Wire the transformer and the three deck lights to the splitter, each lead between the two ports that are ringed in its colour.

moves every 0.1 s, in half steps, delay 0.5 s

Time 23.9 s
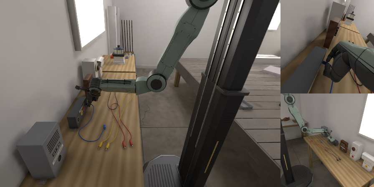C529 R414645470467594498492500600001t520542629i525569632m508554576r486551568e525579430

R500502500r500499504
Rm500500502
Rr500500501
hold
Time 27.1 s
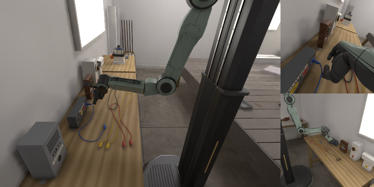C529 R423641471466594497492500600011t522535628i524578630m508552589r486549580e534582429

hold
hold
hold
hold
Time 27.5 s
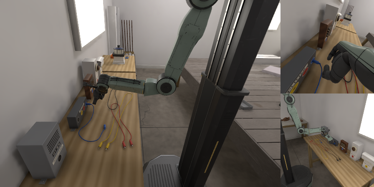C529 R423641471466594497492500600011t522535628i524578630m508552589r486549580e534582429

hold
hold
hold
hold
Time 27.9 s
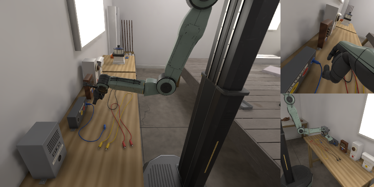C529 R423641471466594497492500600011t522535628i524578630m508552589r486549580e534582429

hold
hold
hold
hold
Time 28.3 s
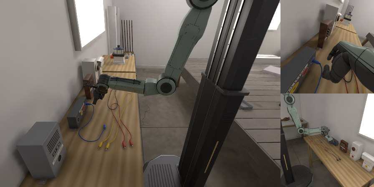C529 R423641471466594497492500600011t522535628i524578630m508552589r486549580e534582429

hold
hold
hold
hold
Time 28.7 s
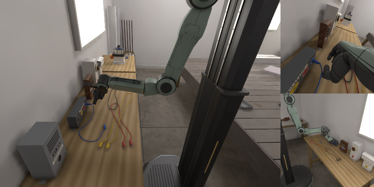C529 R423641471466594497492500600011t522535628i524578630m508552589r486549580e534582429

hold
hold
hold
hold
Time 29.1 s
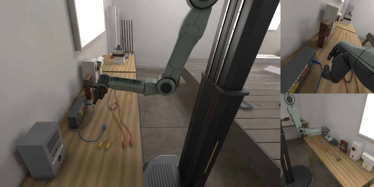C529 R423641471466594497492500600011t522535628i524578630m508552589r486549580e534582429

R514498481500506500500t500497500i499503500
R528498459500514500500t500495500i499505500
R542500440500520500500
R549500426500524500500
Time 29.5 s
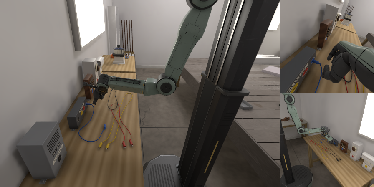C529 R423641471466594497492500600011t522535628i524578630m508552589r486549580e534582429

R554502420500526500500
R553500418499528498500
R555502417499528498500
R555502417499528498500
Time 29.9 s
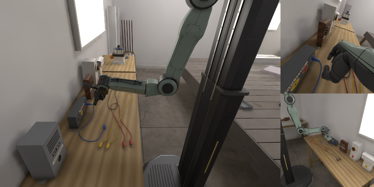C529 R427641465465594500499500600016t522532628i523581631m508553589r486549580e538583427

R555504417499528498500
R553508418499528498500
R551512422498526497500
R547516427496524498500
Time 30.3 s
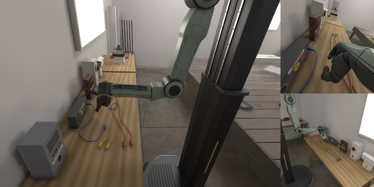C529 R439641448466594507520500598018t522530628i523583631m508553589r486549580e542583424

R537516441497520499500
R528512456499514498500
R516506477498508497500
hold
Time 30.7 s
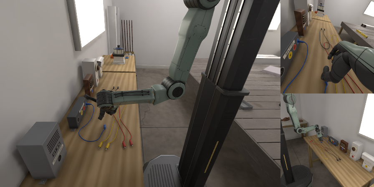C529 R451642430468594515540499592018t522530628i523583631m508553589r486549580e541583420

hold
hold
R499500498
hold
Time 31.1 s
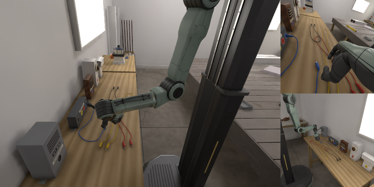C529 R459645418470594519552500586018t522530628i523583631m508553589r486549580e540583418

hold
hold
hold
hold
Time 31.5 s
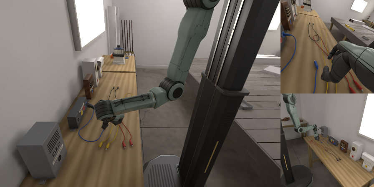C529 R459645418471594518552500585018t522530628i523583631m508553589r486549580e539583418

R481516511
R463532520
R455544526
R456548525500502500500
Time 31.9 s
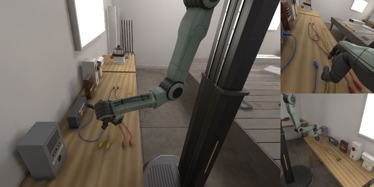C529 R459645418471594518552500585018t522530628i523583631m508553589r486549580e539582418

R474544515
R491536504
R500520500
R502506499
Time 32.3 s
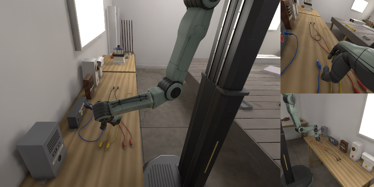C529 R452651422471594518552500585018t522530628i523583631m508553589r486549580e533581416

hold
hold
Rt500499501i500500501
hold
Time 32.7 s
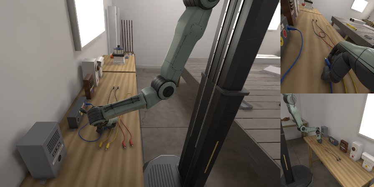C529 R449658424472594518553500585018t522531628i523582630m508553589r486549580e528580415

hold
R500504500
Rt499499502
hold
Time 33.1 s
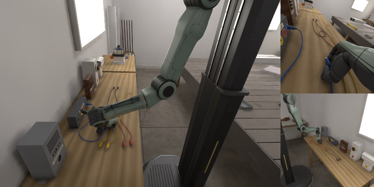C529 R449658424471594518553500585018t522531628i523582630m508553589r486549580e528580415

hold
Rt499503500i500496500
Rt500504500i501495500
hold
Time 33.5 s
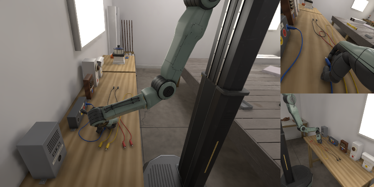C529 R449658424471594518553500585018t523530628i523582630m508553589r486549580e528580415

Rt500504500i501495500
Ri500495500
hold
Rt499503500i500495500
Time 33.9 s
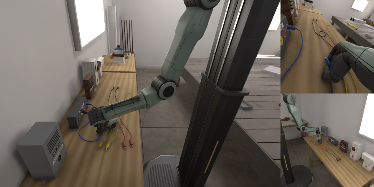C529 R449658424471594518553500585015t522532628i523579630m508553589r486549580e528580415

Ri500495500
Rt499501500
Ri500499499
Rt500503499i501497498m500500498r500500497
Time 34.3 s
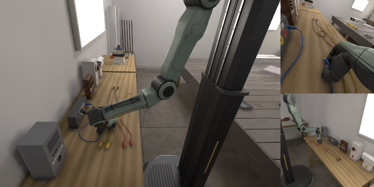C529 R449658424471594518553500585009t523535628i524574630m508553589r486549580e528580415

Rt500507498i501495497m500500496
Rt500507498i501494497r500500496
Rt500508498i501494498m500500496r500500497
Ri501494498m500500496r500500497
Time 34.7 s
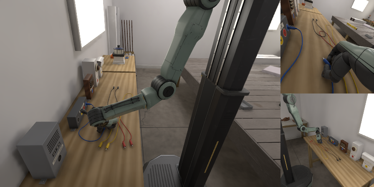C529 R449658424471594518553500585006t523537628i524570630m508553589r486549580e528580415

Rr500500497
Rt501506499i501493498m500500496r500501497
Rt501507498m500500496r500501497
Rr500501497
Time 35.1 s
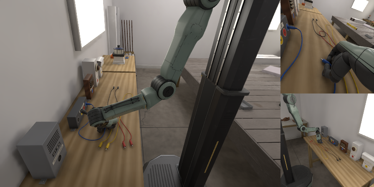C529 R449659424471594518553500585001t523540627i525568629m508553585r486549576e528580415

Rm500500497r500501497
hold
Rm500501498r500501498
hold
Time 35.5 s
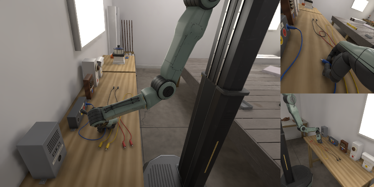C529 R449659424471594518553500585000t523541627i525567629m508553581r486549572e528580415

hold
hold
hold
hold
